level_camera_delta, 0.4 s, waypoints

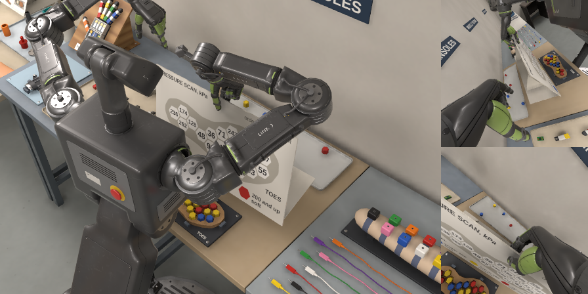R -40 1043 1193, -12 98 -13, 63 18 76, 0, tips 15 37 124, 23 51 125, 8 50 125, -10 43 56, -22 42 51. L -259 1008 1475, -1 100 -1, -83 0 55, 62, tips 15 6 124, 15 -99 126, 6 -44 74, -10 -40 66, -22 -39 60. Base. Camera 1373, -3 71 70, 100 4 0

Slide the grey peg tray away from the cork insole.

R500510498500499500501t500518493i499494497m498492496r500500500l500500500 L501500499501500500499t500500500i501500500m500500499l501500500 B499500500
